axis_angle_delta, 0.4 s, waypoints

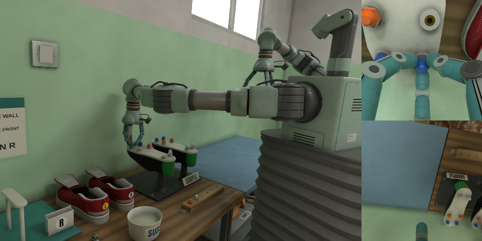R 378 -59 444, 0 0 -100, 0 100 0, 142, tips 0 -82 147, 71 41 147, -71 41 147. L 603 471 185, 0 0 -100, -82 57 0, 14, tips 0 15 147, 12 -8 147, -15 -7 148. Base. Camera -408 834 483, 84 -51 -17, -50 -86 6

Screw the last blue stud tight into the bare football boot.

right position: 0.1 0.0 0.0
left position: 0.1 0.0 0.0; rotation: 0.00 0.00 -1.00 64.5; gripper: 0.0; thumb: 0.0 -1.2 -0.6; index: -1.0 0.7 -0.7; middle: 1.6 0.8 -0.8
base: 0.0 0.0 0.0
